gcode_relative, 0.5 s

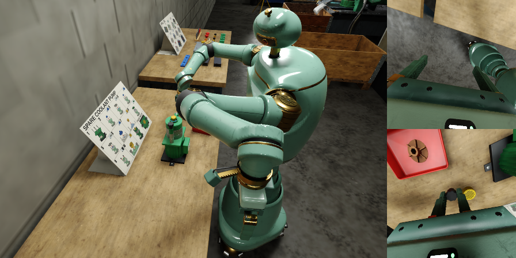R 448 -151 111, 1 0 -100, 24 97 0, 25. L 205 580 360, 0 0 -100, 0 -100 0, 110. Base. Camera 299 899 853, 7 -78 -63, -99 -10 2

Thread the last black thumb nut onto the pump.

T1 G91 G1 X2.3 Y25.0 Z53.4 A0.0 B-0.2 C54.6 S0.0
